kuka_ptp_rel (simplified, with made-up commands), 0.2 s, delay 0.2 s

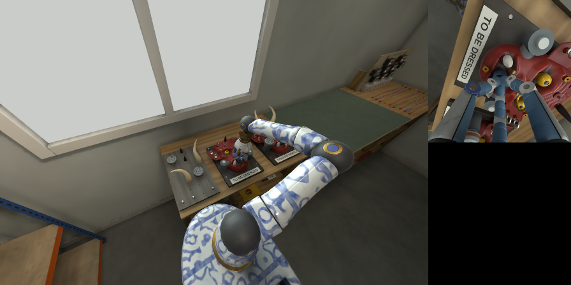R joints -85 -65 -99 113 -70 72 16, 382 -273 949, 1 0 -100, 100 -6 1, 0, tips 0 -6 147, 7 4 147, -6 5 147. Torso joints 586. Base. Camera 10 112 1611, 60 -34 -72, -49 -87 0

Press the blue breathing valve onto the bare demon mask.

PTP_REL {A1 -0.29, A2 -0.44, A3 -0.78, A4 -0.06, A5 -0.62, A6 -0.49, A7 0.12}
GRIP(10.6)
SET_thumb({thumb_x 0.0, thumb_y 11.8, thumb_z -8.4})
SET_index({index_x -15.0, index_y -8.5, index_z -12.6})
SET_middle({middle_x 15.1, middle_y -9.5, middle_z -12.0})
